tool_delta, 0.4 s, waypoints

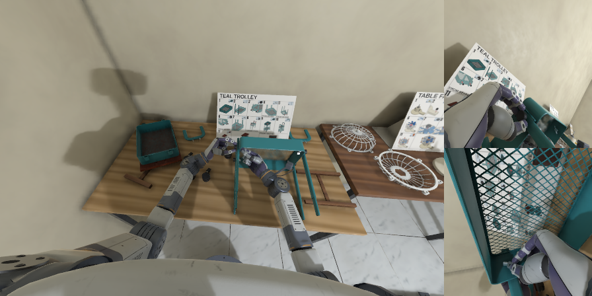R 98 532 444, -82 -45 36, 12 48 87, 0, tips 16 39 124, 17 53 126, 7 44 65, -10 43 57, -22 41 53. L 53 517 453, 100 0 -9, -8 44 -89, 16, tips 15 -30 125, 24 -61 126, 6 -61 126, -10 -43 56, -22 -42 51. Base. Head 5 49. Camera 678, 0 76 65, 100 0 0

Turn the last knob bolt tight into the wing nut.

R500500500t502506498i501492497m500500500r500500500l501500501 L501500501500500442509t500503500i500495500m500495500r500500500l500500500 B500500500 E500500
